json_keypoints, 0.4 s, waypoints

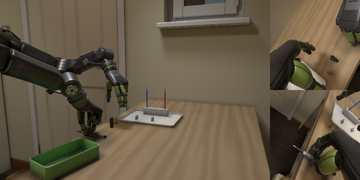R 522 110 14, -1 0 -100, 18 98 0, 6, tips 16 35 124, 24 57 124, 7 56 125, -10 43 56, -22 42 51. L 580 259 98, 1 0 -100, -77 63 -1, 96, tips 15 12 123, 24 -106 124, 6 -104 125, -10 -40 66, -21 -39 59. Base. Camera 929 -666 317, -27 95 -17, 96 27 -2
{"right": {"points": [523.5, 109.1, 134.1, 520.2, 96.8, 14.1, 524.8, 122.6, 14.2], "thumb": [15.8, 35.4, 123.9], "index": [24.2, 57.1, 124.3], "middle": [7.0, 56.3, 124.7], "ring": [-9.9, 43.0, 56.2], "little": [-22.1, 41.7, 51.4]}, "left": {"points": [578.7, 259.1, 217.9, 534.7, 295.6, 97.5, 624.6, 222.3, 98.2], "thumb": [15.5, 11.7, 123.2], "index": [23.5, -106.1, 123.9], "middle": [6.2, -104.3, 125.1], "ring": [-10.1, -40.1, 65.8], "little": [-21.2, -39.1, 59.1]}, "base": [0.0, 0.0, 0.000]}

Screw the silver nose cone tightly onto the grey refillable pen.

{"right": {"points": [522.3, 108.2, 123.1, 519.3, 98.8, 3.0, 522.8, 118.5, 3.1], "thumb": [18.3, 65.5, 110.8], "index": [21.4, 44.4, 119.0], "middle": [5.3, 42.5, 117.7], "ring": [-9.9, 43.1, 55.9], "little": [-21.8, 41.7, 51.4]}, "left": {"points": [579.8, 259.9, 215.5, 544.4, 289.2, 95.2, 616.6, 230.3, 95.8], "thumb": [14.5, -5.0, 124.6], "index": [23.6, -88.6, 125.9], "middle": [6.3, -91.2, 125.4], "ring": [-10.2, -40.2, 65.7], "little": [-20.9, -39.1, 59.2]}}
